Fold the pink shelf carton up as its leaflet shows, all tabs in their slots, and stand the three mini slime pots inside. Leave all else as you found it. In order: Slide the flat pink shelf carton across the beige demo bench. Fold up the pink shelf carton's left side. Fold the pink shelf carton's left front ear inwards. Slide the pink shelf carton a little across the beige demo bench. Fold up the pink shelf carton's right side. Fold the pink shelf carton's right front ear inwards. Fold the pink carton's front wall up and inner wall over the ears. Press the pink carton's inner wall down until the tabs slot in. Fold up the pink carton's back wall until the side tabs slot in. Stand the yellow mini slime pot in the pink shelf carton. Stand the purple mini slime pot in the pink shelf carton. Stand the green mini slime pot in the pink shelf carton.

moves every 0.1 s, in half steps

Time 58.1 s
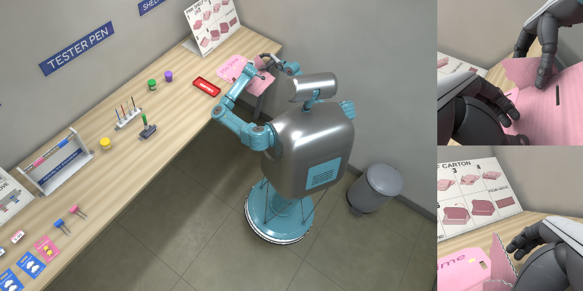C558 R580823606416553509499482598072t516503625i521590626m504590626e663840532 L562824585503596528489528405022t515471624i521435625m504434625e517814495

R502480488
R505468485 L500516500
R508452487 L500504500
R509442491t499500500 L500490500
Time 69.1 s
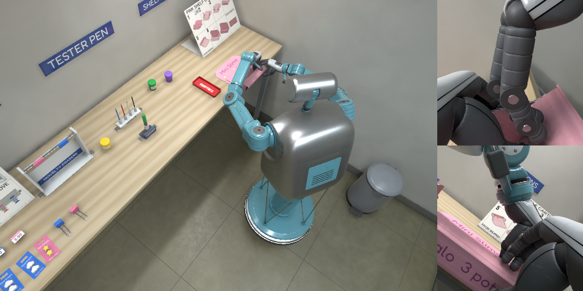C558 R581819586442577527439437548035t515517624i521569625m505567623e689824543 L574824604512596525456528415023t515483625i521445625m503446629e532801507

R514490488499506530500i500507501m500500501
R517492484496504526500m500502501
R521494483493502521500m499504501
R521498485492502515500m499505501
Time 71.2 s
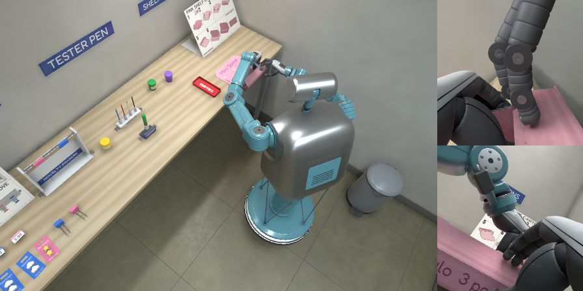C558 R582817584433568528449429549044t515517624i521576626m505577625e692829537 L574824604512596525456528414023t515484625i521445625m503446629e532801507

R483520518501496472500
R486522514497494467500m499500500
R492524509494494463500
R497524506492496462500m499498500
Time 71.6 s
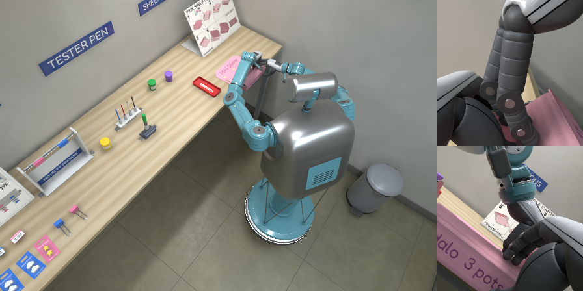C558 R581820586449583525432444548045t515517624i521576626m504579625e688820545 L574824604512596525456528415023t515483625i521445625m503446629e532801507

R502526502488498462500
R506526499486498461500m499496501
R506524499485500467500
R506522499488500476500i501497499m499494500
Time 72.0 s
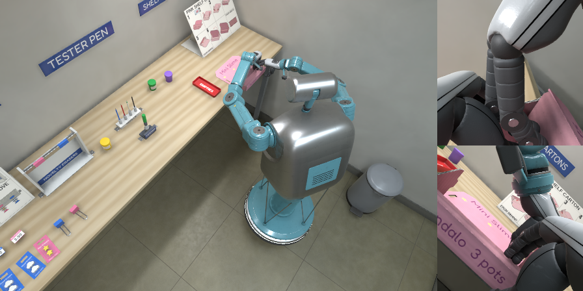C558 R582821585468593519422463550049t515517624i521580626m504582626e684812550 L574824604512596525456528415023t515483625i521445625m503446629e532801507

R506526501490500484500m500492500
Ri501494499m500490499
Ri500493499m500488499
Ri500492499m500487499
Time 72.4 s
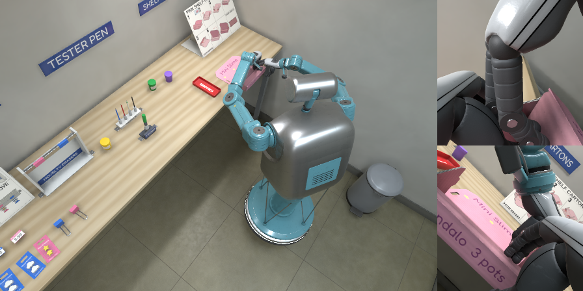C558 R582821585470594518420465549049t515517624i521580625m504583626e683810551 L574824604513596525456528415023t515483625i521445625m503446629e532801507

Ri500491499m500486498
R502526502496502497500m500485498
R500526502499502506500i500491500m499484498
R499522504503502517500m499484498
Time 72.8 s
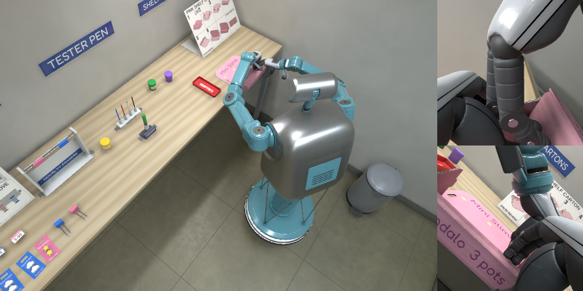C558 R582821585465591521423460549045t515517624i521576625m504579626e683812550 L574823604513596525456528415023t515483625i521445625m503446629e532801507

R499516506506502525500i499493500
R499508506505502529500m500486497
R499500504505502531500
R502496502504504525500i500499500m500492497
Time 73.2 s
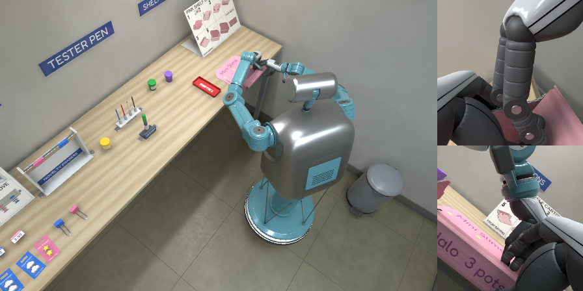C558 R581821586447581526434442547037t515517624i521570625m504568624e688820545 L574824604512596525456528414023t515484625i521445625m503446629e532801507

R502498502i500504500m500497499
R500506502499500496500i500505500m501500500
R499514504495498481500i500505500m500502500
R500520502491498470500m500504501
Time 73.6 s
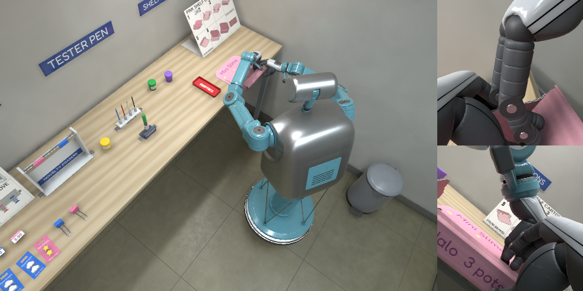C558 R581821586451584525431446547040t515517624i521576625m504570623e688819545 L574824604512596525456528414023t515484625i521445625m503446629e532801507

R502520498487498466500m500504501
R507522497485500465500m500504502
R507522497487500469500
R504522499487500478500m500500501
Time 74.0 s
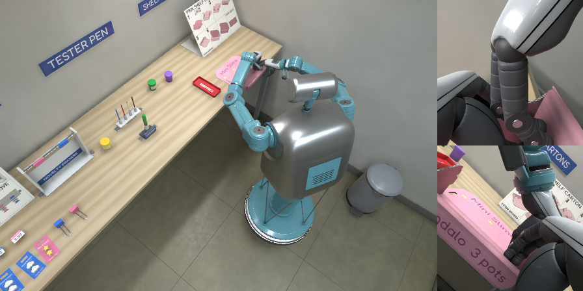C558 R583822585470593519421464550045t515517624i521578625m504578625e684812550 L574824604512596525456528414023t515484625i521445625m503446629e532801507

R502520500492500487500m500498501
Ri501497500m500496501
hold
Ri500495500m500495500
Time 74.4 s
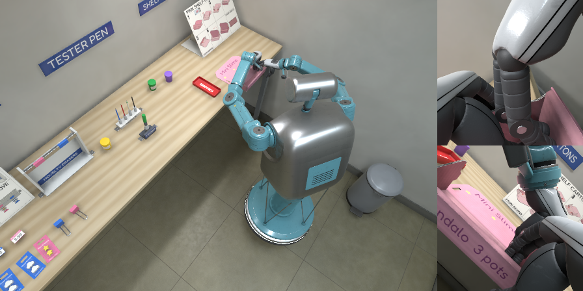C558 R583823585473595517420468550046t515517624i521579625m504579626e682811551 L574824604512596525456528414023t515484625i521445625m503446629e532801507

Ri500495500m500495500
R500512500498500500500i500494500m500494499
R500512500499500504500e509504497
R498510502502500511500i500494500e515512492
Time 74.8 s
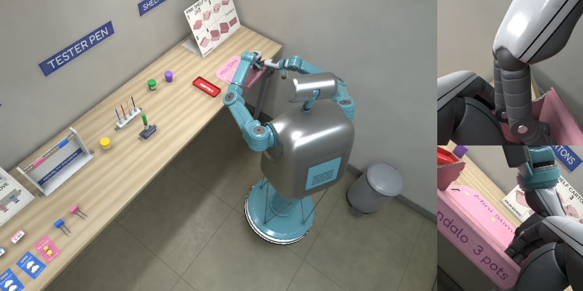C558 R582823585470594518421465550045t515517624i521578626m504577626e683811551 L574824604512596525456528414023t515484625i521445625m503446629e532801507

R495506505507502521500m500495499e521526485
R495502505507502530500m500495499
R495498503508502528500
R495498503505502519500m500498500
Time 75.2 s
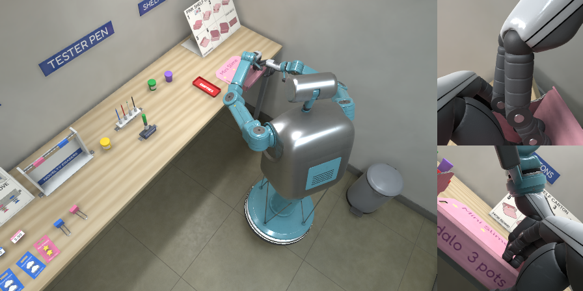C558 R581822586455586524429449548040t515517624i521573626m504573625e687816547 L574824604512596525456527414023t515484625i521445625m503446629e532801507

R498502502501500504500
R502508500496500489500i500501499m500501500
R504514499490498476500i500502499
R505516497487498469500i500502500m499501500
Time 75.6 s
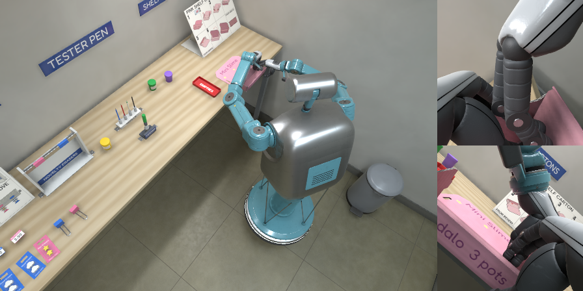C558 R582823586463590521424457549043t515517624i521576625m504576625e686815548 L574824604512596525456528414023t515484625i521445625m503446629e532801507

R505514497488498472500i500501500
R505514497491500480500
Rm500497500
R502512500497500495500
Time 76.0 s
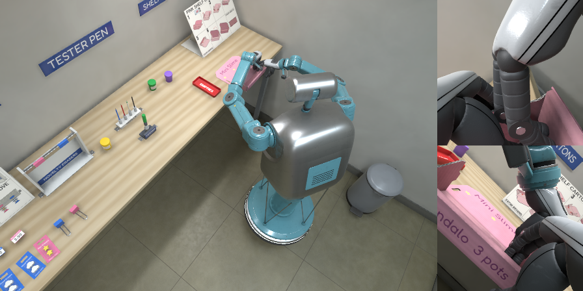C558 R583823585472595517420467551047t515517624i521579625m504579625e683810551 L574824604512596525456528414023t515484625i521445625m503446629e532801507

R502512500i500496500m500495500
Ri499495500m500494500
Ri499498500m500497500
R502512500497502495500t500505500i500499500m500499499 L498520502t501502500m500501499
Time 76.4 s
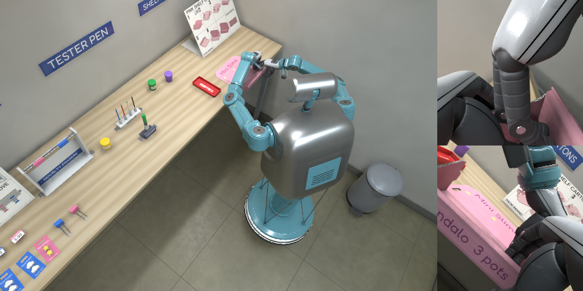C558 R583823585473595517420468550047t515517624i521580625m504579626e682810551 L574824604512596525456528414023t515484625i521445625m503446629e532801507

R500512502493502491500i501500500 L498522502t500501500m500499500
R497510506492502489500m501499500 Li500499500
R497510506492502489500t500503500i500499500m501500500 L498522502t500503500i500498500m500499500
R497508506494502489500t500503500 Lt500504500i500497500m500498500
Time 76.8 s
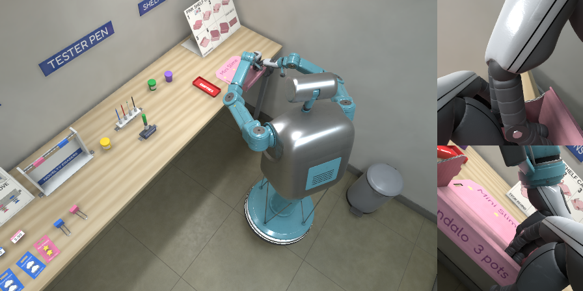C558 R582823585479597513419475553043t515523624i521581625m504581625e680808552 L574824604512596524456527414024t515483624i521444625m503444629e532801507

R497508506494502489500t500503500 Lt500506500i500496500m500497499
R497508508491502491500t500503500i500499500 Lt500511500i500486500m501490499
R497506508491502491500t500503500 Lt500517500i500481500m501481497
Lt500518500i500484500m501484498
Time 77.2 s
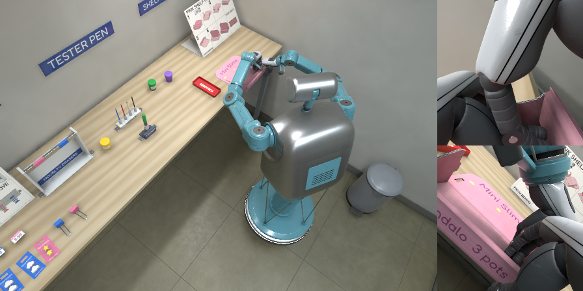C558 R582823586486599509418483554039t516526624i522581625m505581625e676805553 L574824604512596525456528414040t515485624i521428625m504430627e532801507

R499506504499500496500t499503500i499500500m499500500 Lt500519499m501488498
R500506502 Lt500520499
Rt500503500 Lt501521499
Rt500503500 Lt502521499
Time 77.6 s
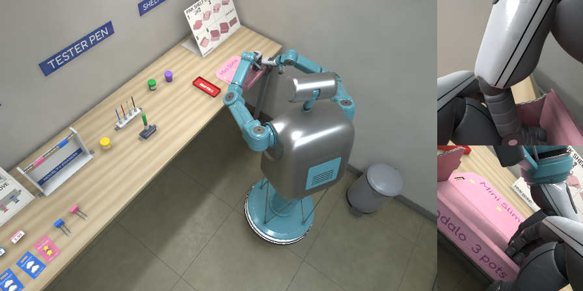C558 R582823586486599509417484554037t515529624i521582625m504582625e675805554 L574823604513596525456528415052t515489624i521423625m504422625e533801507

Lt501520499
Rt500503500m501500500 Lt501519498
Lt501518498
Rt500502500
Rt500502500 Lt502518498
Rt500502500 Lm500501500
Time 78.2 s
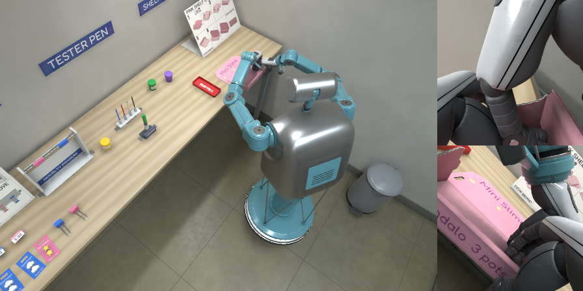C558 R582823586487599509418484554033t515534624i521582625m505582625e675805554 L574823604512596525456528414055t515493624i521423625m504422625e533801507

Rt500502500
Rt500502500m499500500 Lt502517498
Rt500502500 Lt502516498
Rt500502500 Lt503515498
Rt500502500 Lt503514498
Rt499502500 Lt503513498
Rt499502500 Lt503512498
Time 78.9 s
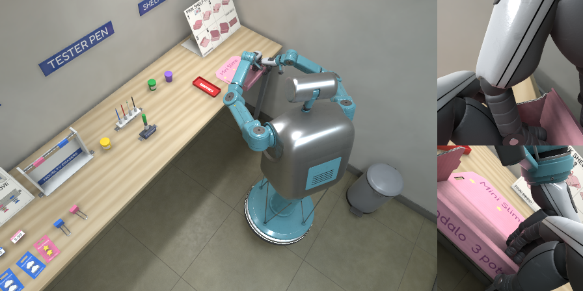C558 R582823586487599509418484554030t515537624i521582625m504582625e675805554 L574823604512596525456527414054t516492623i521423625m504423625e533801507

Rt500502500 Lt503513498
Rt500503500 Lt503514498
hold
Rt500500499i500498500 Lt503514499
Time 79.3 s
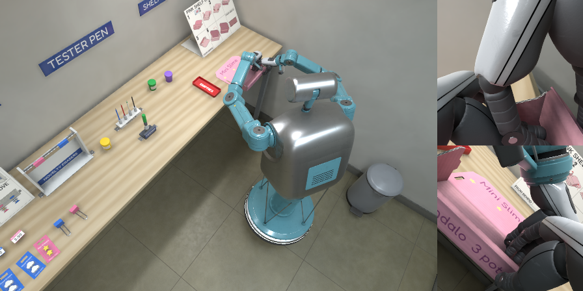C558 R582823586487599509417484554028t515539625i521582625m504582625e675805554 L574824604512596524456527414056t516494621i521423625m504423625e532801507

Rt501504498i500495500m500498500 Lt502515499
Rt501505498m500497500 Lt501514499
Lt501510499
Rt500504499 Lt500513499
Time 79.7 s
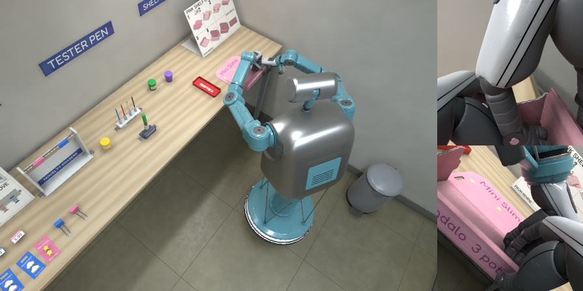C558 R582823586487599509418484554026t515540624i521581625m504581625e675805554 L574824604512596524456527414059t516497621i521423625m504423625e533801507

Lt501510499
L498522500t501513499
Lt501510499
Lt501513499
Lt502510499
Lt501513499
Lt502510499
Lt501513499
hold
Lt501511499
Lt501512499
Lt502510499
hold
hold
hold
Lt502509500
Lt501512500
hold
Lt501510499
Lt501512499
Lt502510499
Lt501513499
hold
Lt502510499
Lt502511499
Lt502510499
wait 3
Lt501513499
Lt502509500
Lt501512499
Lt502510500
hold
hold
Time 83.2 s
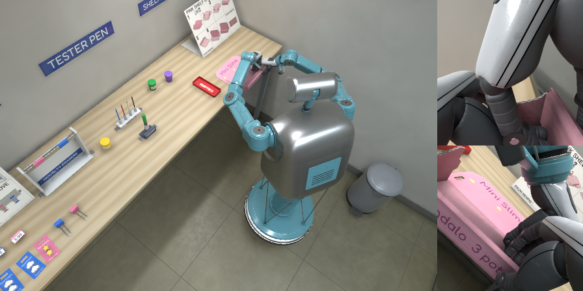C558 R582824586487599509418484554026t515540624i521581625m504581625e675805554 L574824604512596524456527414059t516497620i521423625m504423625e533801507

Lt501511499
Lt502510499
Lt501511499
Lt502510499
Lt501511499
Lt502510499
Lt501512499
Lt501511500
Lt502510500
hold
hold
Lt501513499
Lt501510499
Lt501513499
hold
Lt501511499
Lt501512499
Lt501510499
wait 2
Lt502510500
Lt502509500
Lt501511499
Lt501511499
Lt502510499
R500504502 Lt502509500
Lt501513500
Lt501511500
hold
Lt502509499
Lt501511499
Lt502509499
Lt501511499
Lt502510499
Lt501511499
Lt502510499
Lt501513499
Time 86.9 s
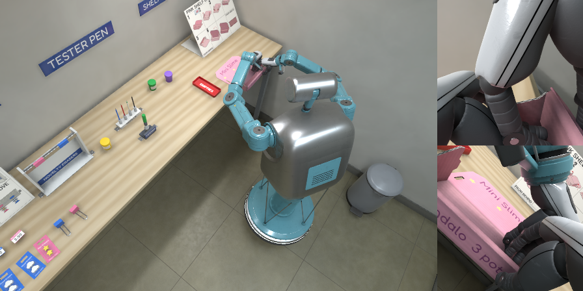C558 R582824586486599509418484554026t515540624i521581625m504581625e675805554 L574824604512596524456527414059t516497621i521423625m504423625e533801507

Lt501512500
Lt501510500
hold
hold
hold
Lt501513499
Lt502510499
Lt501513499
hold
Lt501511499
Lt501512499
Lt501511499
Lt501512499
Lt501510499
Lt501512499
Lt502510499
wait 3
Lt501513500
Lt502509500
Lt501512499
Lt501511499
Lt502510499
Lt502509499
Lt501513499
Lt502509500
hold
Lt501511499
Lt502510499
Lt501511499
Lt501510500
Lt501511500
Lt502510500
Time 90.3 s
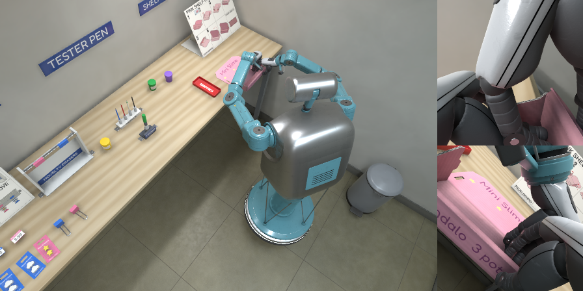C558 R582824586487599509418484554026t515540624i521581625m504581625e675805554 L574824604512596524456527414059t516497620i521423625m504423625e533801507

Lt501511499
Lt502509499
Lt501511499
Lt502509499
Rt500503499i500490500m500490500 Lt501511499
Ri501491501m500492502 Lt502510500
Lt502509500
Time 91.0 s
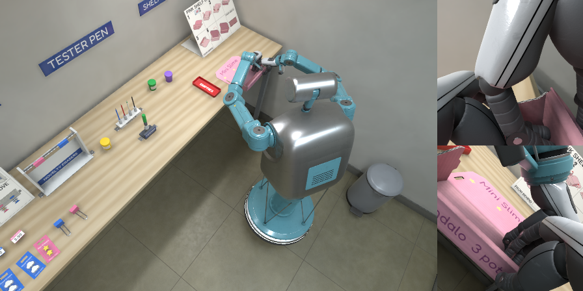C558 R582824586486599509418484554023t515539624i522578626m504577627e675805554 L574824604512596524456527414059t517497620i521423625m504423625e533801507

Ri500495500m500496500 Lt501512500
Rt500505498 Lt501510499
Lt501511499
Lt501509499
Lt501511500
Lt501510500
hold
Lt501511499
Lt501509499
Lt501511499
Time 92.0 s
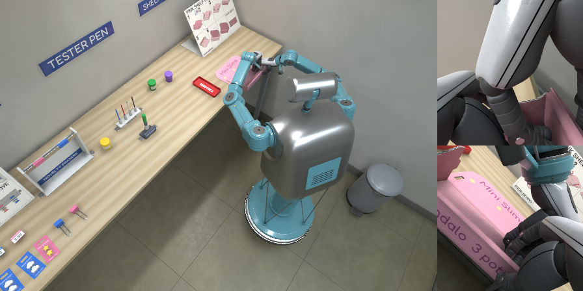C558 R582824586487599509418484554022t515540623i521577627m504577627e675805554 L574824604512596524456527414059t516497620i521423625m504423625e533801507

Lt501509500
Lt501511500
Rt501503499i500489498m500493498 Lt501510500
R497504504t502514494i499482496m501489496 Lt501513499
R495504505t503524488i499476493m501486495 Lt501510499
R495502505t503525487i499479494m500490496 Lt501512499
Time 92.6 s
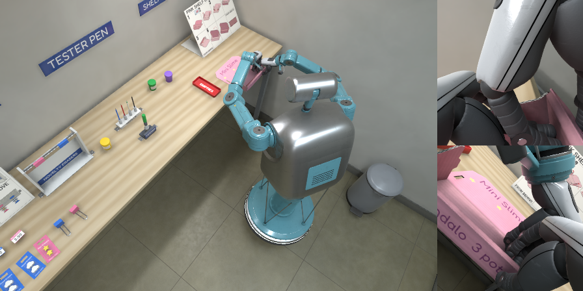C558 R582824586487599509418484554013t516541623i521569625m504570624e675805554 L574824604512596524456527414059t516497621i521423625m504423625e533801507

Rt503524488i499484496m500495499 Lt502510499
R495500505
hold
hold
Lt502510500
Lt502509500
hold
Lt502513499
Lt502510499
Lt502512499
Rt502525487m500497499 Lt502510499
Lt501513499
Lt502510499
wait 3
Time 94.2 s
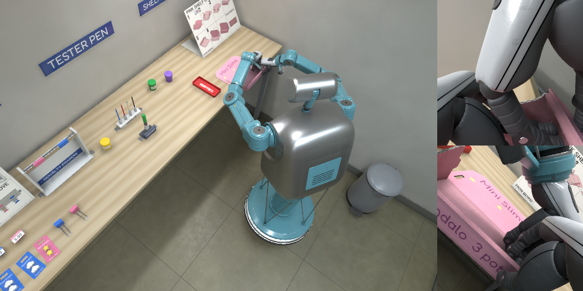C558 R582824586487599509417484554012t516541622i521569625m504569624e675805554 L574824604512596524456527414059t516497620i521423625m504423625e533801507

R497500504503500507500 Lt502509500
R500498502508500511500 Lt502511500
R504496499514500516500 Lt502512500
R505494497515500521500
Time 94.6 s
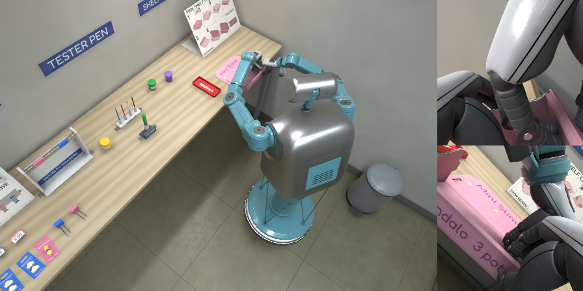C558 R582824586479597515419474553012t515543622i521570626m504570625e678808552 L574824604512596524456527414059t516497621i521423625m504423625e533801507

R505492497513500518500t502523489i500483495m500495499 Lt502510499
R505490497510500514500 Lt501512499
R502490498507500509500i500481494m500493498 Lt501509499
hold
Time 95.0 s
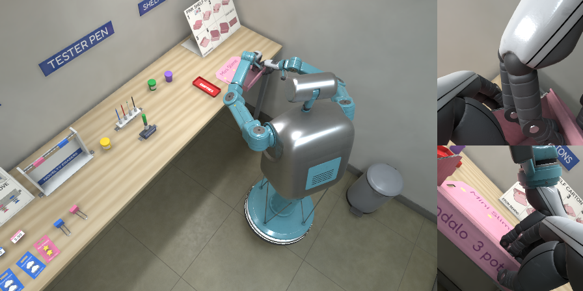C558 R583824586471594521422465551011t515544622i521570626m504570625e683811550 L574823604512596524456527414061t517498621i521423625m504423625e533801507

R500494502498500498500 Lt501509499
R500496502493500491500t502523488m500493498 Lt500511499
R497498504488500486500 Lt501509500
R495500503487498482500 Lt500509500
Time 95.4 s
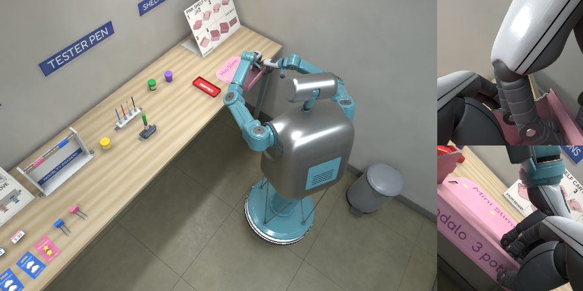C558 R583824586478596515420473553011t516543622i522569625m504569625e681809552 L574824604512596524456527414061t517499621i521423625m504423625e533801507

R495502503487498482500
R497502504488500484500 Lt500508499
Re489482506
R500504502
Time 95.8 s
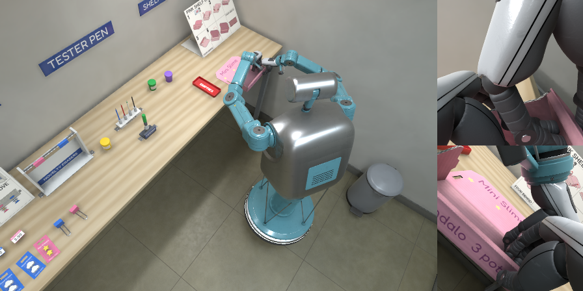C558 R582824586486599509418483554011t516542623i522568625m504569625e676805554 L574824604512596524456527414060t517498620i521423625m504423625e533801507

Rt502526487i499483495m500495499
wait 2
Lt500508500
Lt499511500
R502504500503500505500 Lt499510500
R502502500510500514500 Lt499511499
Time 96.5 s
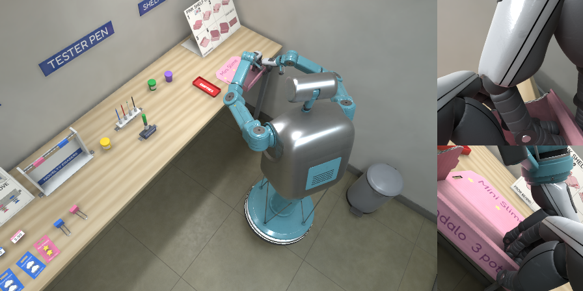C558 R583824586485598511418481554011t515543623i521569625m504569625e677805553 L574824604512596524456527414061t517498621i521423625m504423625e533801507

R502500498513500518500 Lt499511499
R502498500515498519500 Lt500507499
R502496500515498519500 Lt500508499
R502494500513500518500
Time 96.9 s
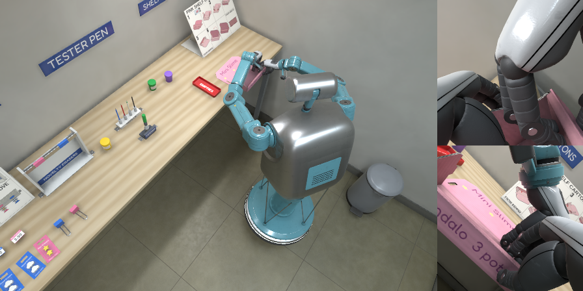C558 R583824586472594520421466551011t515543623i521569625m504569626e683810551 L574824604512596524456527414061t517499620i521423625m504423625e533801507

R502494500508500513500 Lt499511500
R500494502 Lt500507500
Lt499509500
Lt499510499
Lt499507499
hold
Lt499507500
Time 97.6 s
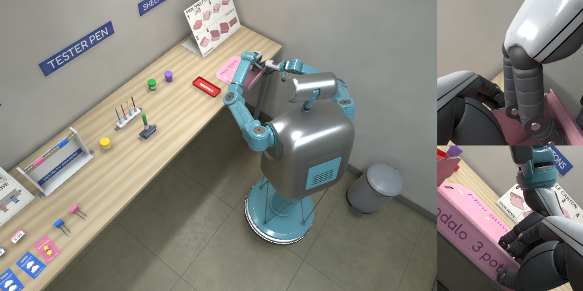C558 R583824586467592523423460550010t516544623i521569626m504569626e685812549 L574824604512596524456527414061t517499621i521423625m504423625e533801507

Lt499511500
Lt499507500
Lt499509499
Lt499507499
hold
Lt499509500
Lt499510500
Lt499509500
Lt499508499
hold
hold
Lt498510500
Lt499508500
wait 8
Lt498508500
hold
hold
hold
Lt498511499
Lt498508499
R500494502504500503500 Lt498511499
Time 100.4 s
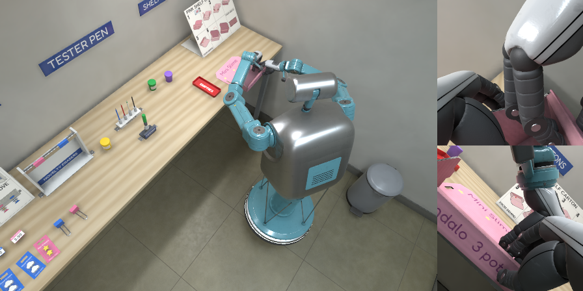C558 R583824586467592523423460550010t515544623i521569626m504569626e685812549 L574824604512596524456527414061t516499621i521423625m504423625e533801507

R500496500505500507500 Lt498510499
R502498498507500509500 Lt499507499
R504498499507500509500
R505500497506500511500
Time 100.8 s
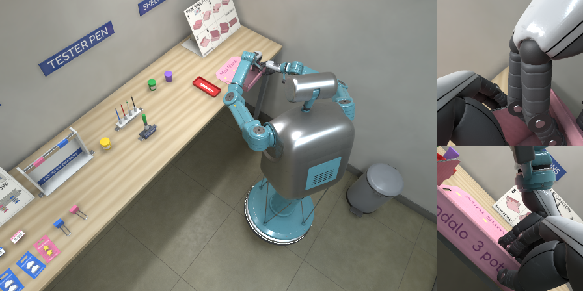C558 R583824585462589527426454548010t515544622i522570626m504570626e687815548 L574824604512596524456527414061t517499620i521423625m504423625e533801507

R507500497506500511500 Lt498510500
R507500497507500509500 Lt498508500
R505500497505498507500t501522488i499480493m500492497 Lt497508500
hold
